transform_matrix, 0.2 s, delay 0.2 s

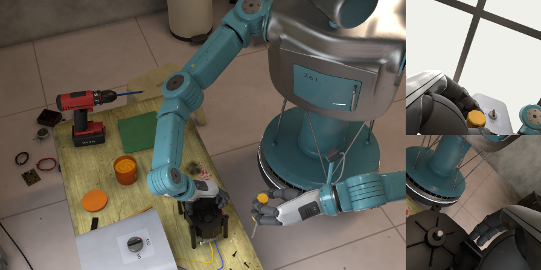R 629 -192 128, 0 0 -100, -71 71 0, 68, tips 16 5 125, 21 87 126, 4 88 125. L 720 -9 391, -24 -84 -49, -96 28 0, 15, tips 16 -31 124, 21 -58 125, 4 -63 125. Camera 1331 165 1314, -59 -30 -75, -42 90 -3
right matrix: -0.706 -0.708 -0.001 0.629 -0.708 0.706 0.003 -0.192 -0.001 0.003 -1.000 0.128; gripper: 0.068; thumb: 0.016 0.005 0.125; index: 0.021 0.087 0.126; middle: 0.004 0.088 0.125
left matrix: -0.136 -0.960 -0.244 0.720 -0.467 0.279 -0.839 -0.009 0.874 -0.001 -0.486 0.391; gripper: 0.015; thumb: 0.016 -0.031 0.124; index: 0.021 -0.058 0.125; middle: 0.004 -0.063 0.125

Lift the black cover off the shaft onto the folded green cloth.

right matrix: -0.706 -0.708 0.000 0.629 -0.708 0.706 0.002 -0.192 -0.001 0.002 -1.000 0.122; gripper: 0.059; thumb: 0.016 0.006 0.124; middle: 0.004 0.087 0.126
left gripper: 0.000; thumb: 0.018 -0.057 0.114; index: 0.020 -0.042 0.118; middle: 0.004 -0.053 0.121
